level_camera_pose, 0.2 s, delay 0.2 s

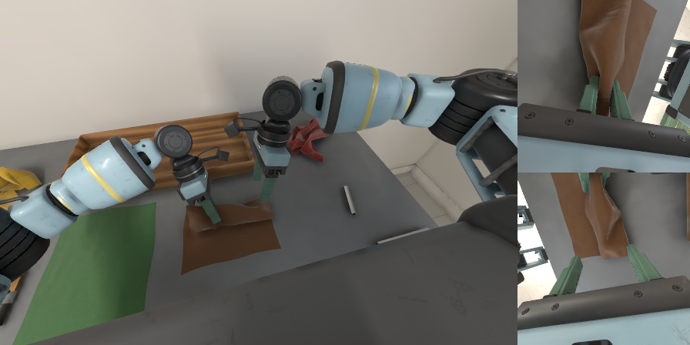R 5 391 268, -18 94 -30, -23 26 94, 70. L -111 460 225, 35 84 -42, 20 -50 -84, 18. Base. Head -14 52. Camera 497, 0 78 62, 100 0 0
R501598317482594470477526594070 L472615306535584458520450416018 B500500500 E500500

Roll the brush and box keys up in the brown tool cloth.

L472615306533588466521458412016
